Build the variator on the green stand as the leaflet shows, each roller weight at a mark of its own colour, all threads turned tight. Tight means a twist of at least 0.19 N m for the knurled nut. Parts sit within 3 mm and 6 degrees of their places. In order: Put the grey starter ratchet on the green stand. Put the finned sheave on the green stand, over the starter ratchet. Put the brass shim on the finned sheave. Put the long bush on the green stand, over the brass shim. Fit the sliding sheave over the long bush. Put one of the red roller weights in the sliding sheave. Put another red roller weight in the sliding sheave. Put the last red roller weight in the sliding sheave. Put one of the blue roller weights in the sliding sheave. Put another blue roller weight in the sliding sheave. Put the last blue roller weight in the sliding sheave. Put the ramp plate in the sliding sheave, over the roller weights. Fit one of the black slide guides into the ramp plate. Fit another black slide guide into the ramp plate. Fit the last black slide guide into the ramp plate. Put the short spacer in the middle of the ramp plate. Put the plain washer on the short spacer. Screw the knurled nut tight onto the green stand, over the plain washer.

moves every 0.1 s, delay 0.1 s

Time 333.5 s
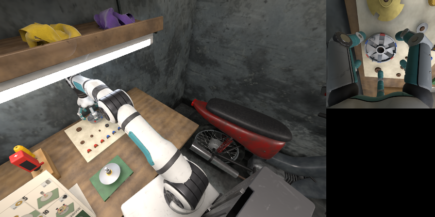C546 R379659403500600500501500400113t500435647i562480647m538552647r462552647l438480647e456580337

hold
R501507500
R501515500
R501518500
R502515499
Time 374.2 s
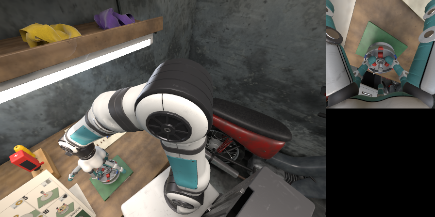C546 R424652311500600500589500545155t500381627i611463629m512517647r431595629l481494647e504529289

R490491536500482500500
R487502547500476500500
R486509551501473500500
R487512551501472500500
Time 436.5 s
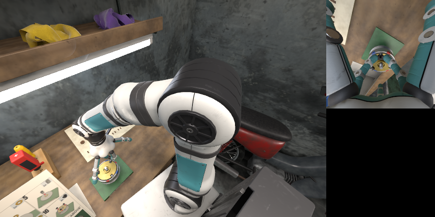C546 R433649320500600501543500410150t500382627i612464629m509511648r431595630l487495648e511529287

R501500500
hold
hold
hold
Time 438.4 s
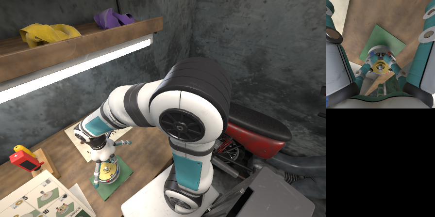C546 R433653320500600500546500411150t500382627i612464629m509511648r431595630l487495648e508529288

hold
Rm502502500
Rm502503500l497499500
Rl497499500
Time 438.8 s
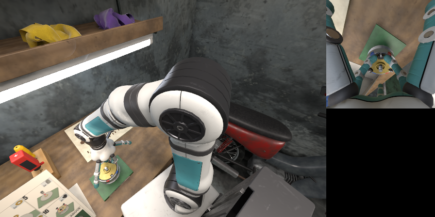C546 R433653320500600500546500411152t500382627i612464629m510513648r431595630l484494648e508529288

Rm501503500l497500500
Rm501503500l497500500
hold
hold
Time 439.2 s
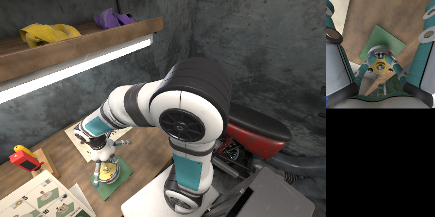C546 R433653320500600500546500411154t500382627i612464629m512516648r431595630l481494648e508529288

R502491503m500500499l500500499
R502483509
R503485525500504500500
R503493542501508500500
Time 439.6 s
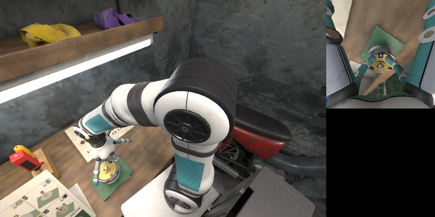C546 R433649321500600500546500411154t500382627i612464629m512517647r431595630l481494647e510529288

R504499551500509500500
R506503554500509500500
R509505554501510500500
R511507553501510500500
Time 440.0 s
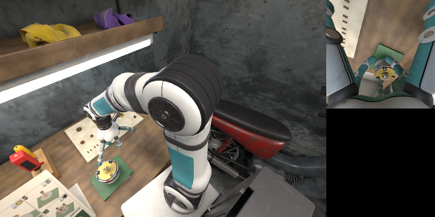C546 R434648342500600499534499406154t500382627i612464629m512517647r431595630l481494647e504530293

R511509553501510500500
R511511553501510500500
R511513552501510500500
R511514552501510500500
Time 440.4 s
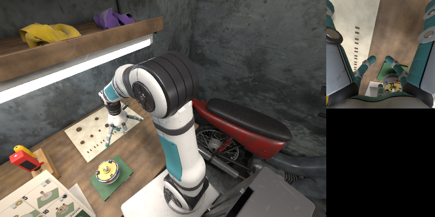C546 R439652366500600499519499402154t500382627i612464629m512517647r431595630l481494647e497533305

R512514552501510500500
R512512552501510500500
R511510552501509500500
R510508550501509500500
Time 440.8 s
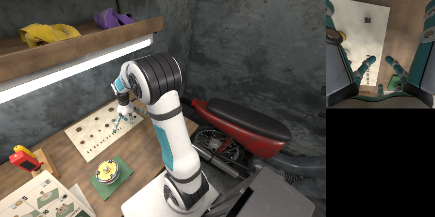C546 R443659389500600499503499400154t500382627i612464629m512517647r431595630l481494647e492539319

R508510540501507500500
R506512527501505500500
R504508513
hold
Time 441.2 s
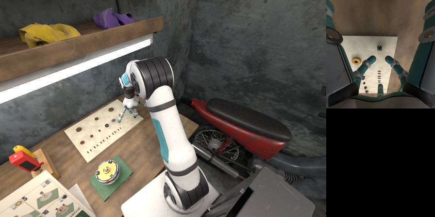C546 R447664406500600499492499400154t500382627i612464629m512517647r431595630l481494647e489547331

hold
hold
hold
hold
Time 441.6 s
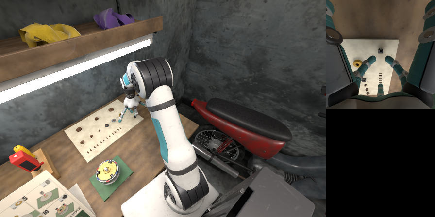C546 R447664407500600500492500400154t500382627i612464629m512517647r431595630l481494647e489547332

hold
R501509500
R501518500
R501519499500501500500
R501515499
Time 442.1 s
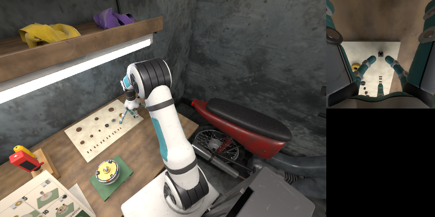C546 R447669408500600500492500400154t500382627i612464629m512517647r431595630l481494647e488549334

R501508499
hold
hold
Rm498498500l503501500
hold
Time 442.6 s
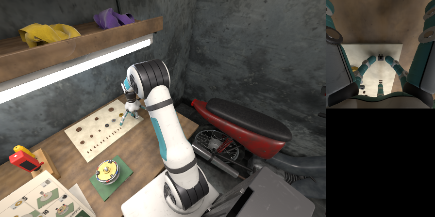C546 R447673407500600500491500400154t500382627i612464629m512517647r431595630l481494647e488550335

Rm498497500
Rl503501500
Rm499497500l503501500
Rm498497500
Rl503501500
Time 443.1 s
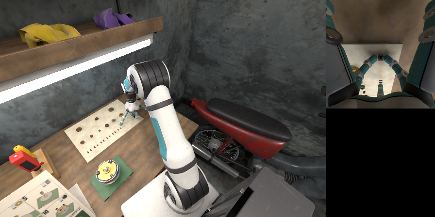C546 R447673407500600500491500400152t500382627i612464629m510514647r431595630l484495647e488550335

Rm498498500l504501499
Rm498498500
Rl504502499
Rm497497499
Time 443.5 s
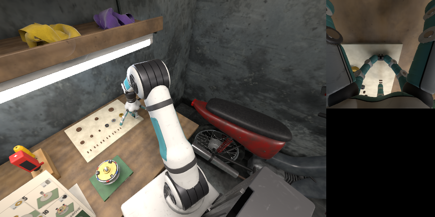C546 R447673407500600500491500400151t500382627i612464629m509512648r431595630l486495648e488550335

hold
R501498500l504502498
R501492499
R500484495501501500500
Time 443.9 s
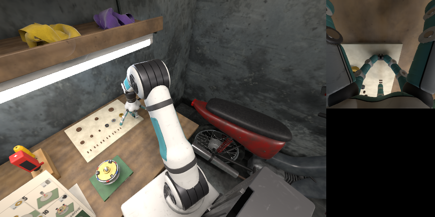C546 R447672407500600500491500400151t500382627i612464629m509512648r431595630l487495648e488550335

R499480480501507500500
R498481463500515500500
R497484451499521500500
R497486445499523500500
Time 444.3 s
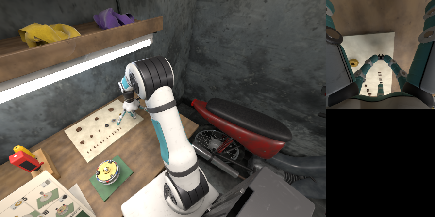C546 R446665399500600501479501402151t500382627i612464629m509512648r431595630l487495648e490544327

R497487443500524500500
R497486442500525500500
R497486442499525500500
R497486443498525500500
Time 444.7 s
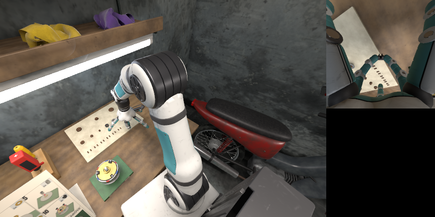C546 R444659374500600502445501416151t500382627i612464629m509512648r431595630l487495648e496535310

R497485443499524500500
R498484443499524500500
R498485443499525500500
R497486443499525500500
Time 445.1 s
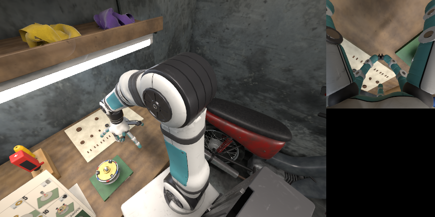C546 R443653349500600501418501443151t500382627i612464629m509512649r431595630l487495648e505530295

R497487442499524500500
R497489442498524501500
R496492442498525501500
R495496444499524500500
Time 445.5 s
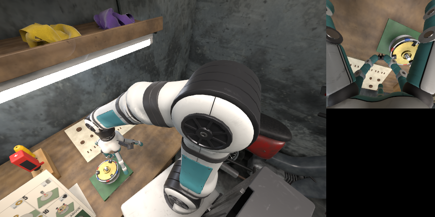C546 R441647324500600501403500478151t500382627i612464629m509512649r431595630l487495648e517528285

R496503455499518500500
R497508468498512500500
R498507484498506500500
hold
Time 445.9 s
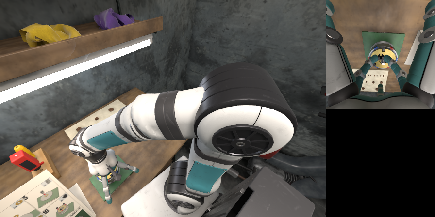C546 R439648304500600501400500506151t500382627i612464629m509512649r431595630l487495648e521529284

R501500500
R501499500
hold
hold
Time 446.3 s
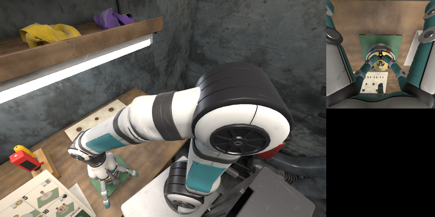C546 R439649302500600500400500508151t500382627i612464629m509512649r431595630l487495648e520529284

hold
hold
hold
hold
R501500501
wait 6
R501502500
R501505500
R501505500
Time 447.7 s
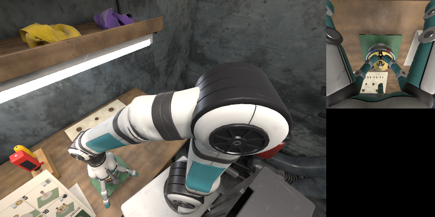C546 R439650302500600500400500507151t500382627i612464629m509512649r431595630l487495648e520529284

R502504500
R502504500
R502503500
R501503500
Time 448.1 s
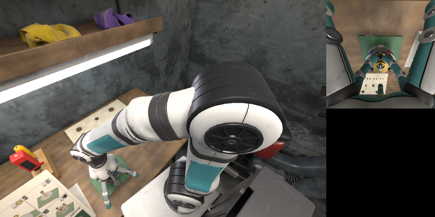C546 R439652302500600500400500507151t500382627i612464629m509512649r431595630l487495648e519528284

R501503500
hold
hold
hold
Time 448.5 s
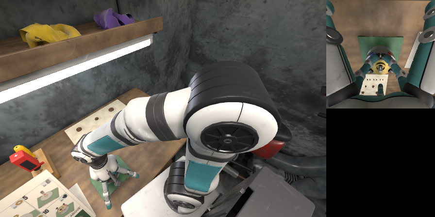C546 R439653302500600500400500507151t500382627i612464629m509512648r431595630l487495648e518528285

Rm502502500l497499500
hold
hold
Rm502503501l497499500
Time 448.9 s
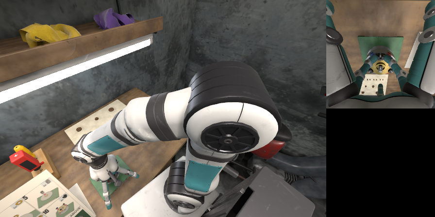C546 R439653302500600500400500507151t500382627i612464629m510513648r431595630l485495648e518528285

Rm502503501
Rl499500500
Rm500502501
Rm498499500
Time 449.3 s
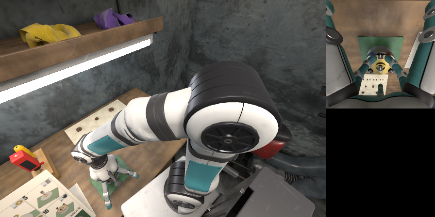C546 R439653302500600500400500507153t500382627i612464629m511515649r431595630l483494648e518528285

Rm497498500
Rm498498500
Rm498497499
Rm499497499
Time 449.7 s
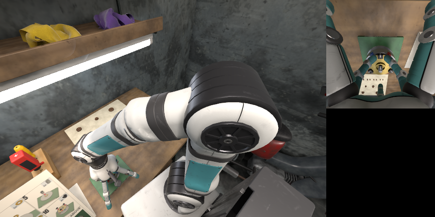C546 R439653302500600500400500507152t500382627i612464629m509514649r431595630l483494648e518528285

Rm501498499
Rm502499499
Rm503501500
R499495502m503503501
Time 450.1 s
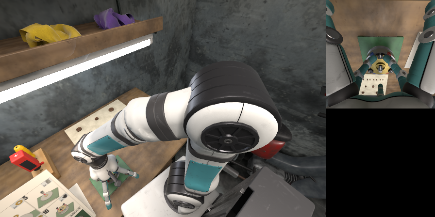C546 R439653302500600500400500507150t500382627i612464629m509511648r431595630l483494648e518528285

R497487506m501503501l500500501
R494484510m500503500l499500500
R491486512m501503500l498499500
R493491510m501503500l497499500
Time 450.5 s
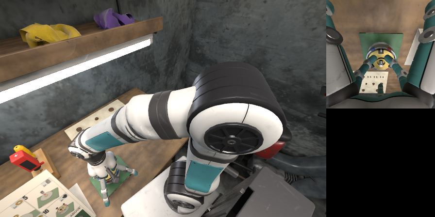C546 R437649304500600500400500507153t500382627i612464629m511514648r431595630l483494648e519528284

R497496505
Rm501502500l498500500
hold
hold
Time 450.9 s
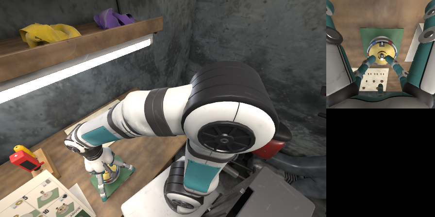C546 R435647307500600500400500507155t500382627i612464629m513517648r431595630l480493648e518528285

Rt500501502m502503501r501499501l495498501
Rt500508507m512516505r505494506l472491506
Rt500518514i501500500m523532506r510487512l438480500
Rt500524516i500500501m533546499r514481514l428477490
Rt500521513i501500500m527538496r512483512l437479479
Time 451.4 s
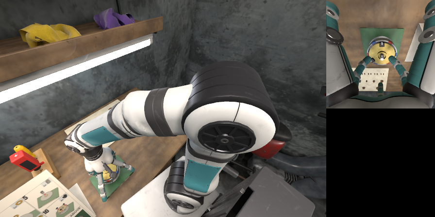C546 R435647307500600500400500507157t500389634i612464629m522530653r435590635l455485654e518528285

Rm520528492r508489507
Rl482494489
Rl490497493
Rl493498494
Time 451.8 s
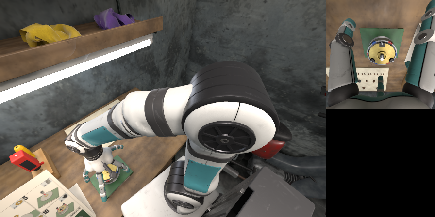C546 R435647307500600500400500507158t500410647i613464629m550570648r446574646l394465635e518528285

R498497508500502500500t500504500m499498500r503497500
R492494521500504500500t500507500m496494500r504494500
R486496535500507500500t500510500m494492500r506492500
R481502546500510500500t500510500m494491500r506492500
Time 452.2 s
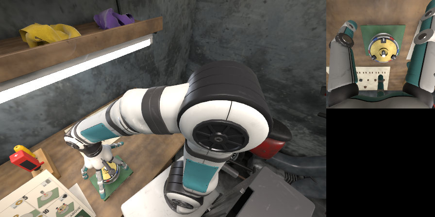C546 R433645311500600500401500510156t500414647i613464629m551569647r449570647l391464632e515528285

R478506552500511500500t500509500m494492500r506491500
R477507553501512500500t500507500m494491500r506491500
R478509553501512501500t500505500m493491500r507491500
R479511552501512501500t500505500m493491500r507491500
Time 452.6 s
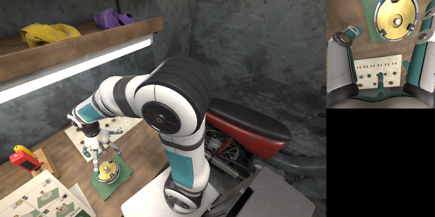C546 R424647332501600499404501527131t500426647i613464629m543559647r457559647l391464633e500530293

R480515551501512500500t500506500m493491500r507491500
R480520550501512500500t500507500m494491500r507491500
R481523550501512501500t500508500m493491500r507491500
R482522550501512501500t500508500m493491500r507490500
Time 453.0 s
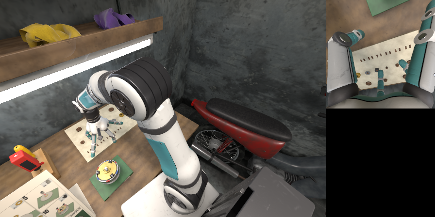C546 R415655355501600499410502544109t500432647i613464629m535548647r465549647l391464633e485537307

R481518551501512501500t500509500m493490500r507490500
R480513551502512501500t500509499m493490496r507490497
R482512545502510500500t500508499m493490492r507490493
R486513535501507500500t500509499m493491489r507491489
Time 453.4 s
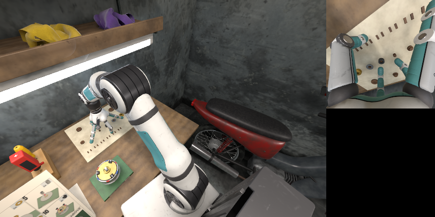C546 R406663378501600499420501560083t500443647i613464629m527537646r473538646l391464633e473549321

R492510521501505501500t500510500m494492489r506491488
R497504508501502501500t500511497m494492493r506492492
Rt500511493m497496496r503496496
Rt500511490m498497499r502497499
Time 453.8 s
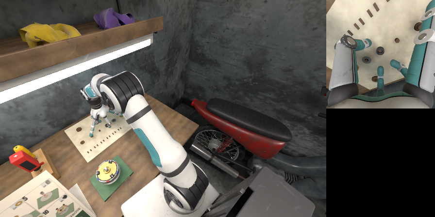C546 R401667388501600500425501566057t500455646i613464629m519526634r481526634l391464633e468557328

Rt500511489m498497499r502497499
R501499500t500510493m498497500r502497500
Rt500506498m499499499r501499499
Rt500496503m500499500r500500501
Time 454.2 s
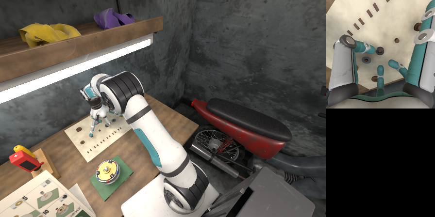C546 R401667388500600500425500566040t500470633i613464629m516522633r484522632l391464633e468557328

Rt500497499m500499500r501499500
Rt500502498
hold
Rt500504499
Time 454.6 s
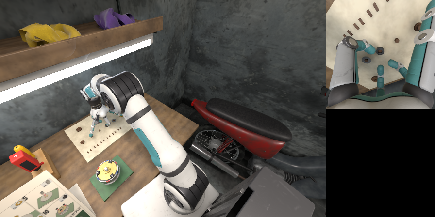C546 R401667388500600500425500566040t500468634i613464629m516521632r485521633l391464633e468557328

Rt500502499m499500500
Rt500506497i498500502m497496498r503496498l498499498
Rt500502500i499500500m499500500r499500500l496499496
Rr499501501l498499498
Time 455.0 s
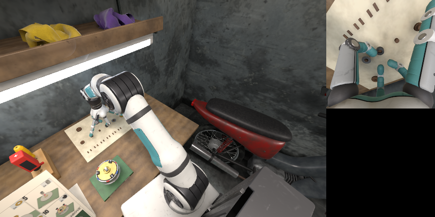C546 R401667388500600500425500566033t500475631i612464630m514520632r486520632l391464633e468556328

Ri501500499m501502501
R502498499
Rl496499496
hold
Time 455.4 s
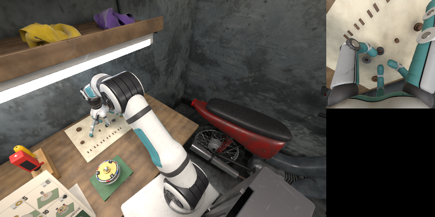C546 R401667388500600500425500566035t500474633i613464629m515521632r484521633l392464633e468556328

R501499500
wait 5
R502510499
R503520499
R502520500
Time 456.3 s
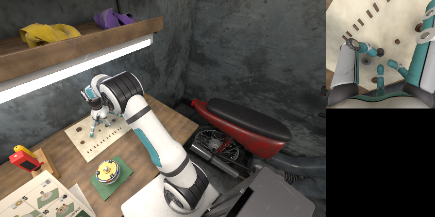C546 R402671388501600500425500566036t500474633i613464629m515521632r484521633l391465633e468557328

R501514500
R502507499
hold
R501498500
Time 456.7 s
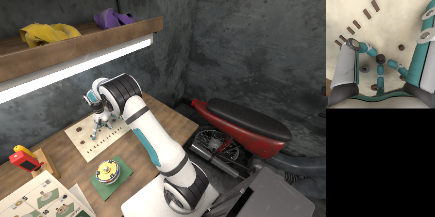C546 R402676387501600500425500566036t500474633i613464629m515521632r484521633l391465633e466559329

hold
Rt500502500m499499500r501498499l496499496
R501499500t500505500m497496500r504495499
Rt500509500m495493500r506493500
Rt500510500m494491500r507491500
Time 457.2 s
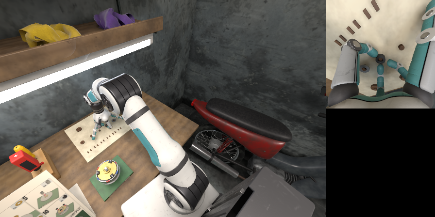C546 R402676388500600500425500566030t500477633i613464629m513519633r486519632l391465633e466559329

Rt500501499m499498499r501499499
Rt500503497i496501503m498497497r502497497l498499498
Rt500507493i494502505m496495494r504494494l501500501
Rt500510493i494502505m495493494r505493494l504501503
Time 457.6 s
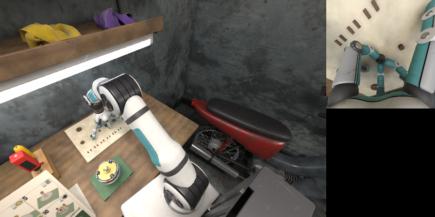C546 R402676388500600500425500566020t500482632i611464631m511515632r489515632l392465633e466559330

Rt500508495i494502505m496494496l505502504
Ri494502505l506502504
Ri494502505l506502504
Ri494502504l506502504
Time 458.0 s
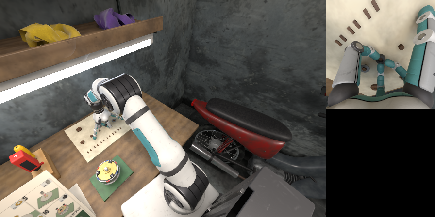C546 R402676388500600500425500566019t500483631i604467637m510514631r490515632l398467638e466559330

Ri493502504m495494495l506502504
R501498500i493502504l507502504
R501492500
R502485499i493502504r505493495l506502503
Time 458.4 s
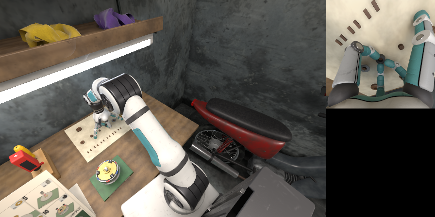C546 R402675388501600500425501566019t500483632i598468640m510514631r490514632l402468641e466559330

R504479492i493502504l505502503
R507478482i493502503l505502503
R512480467500501500500
R517484454500502500500
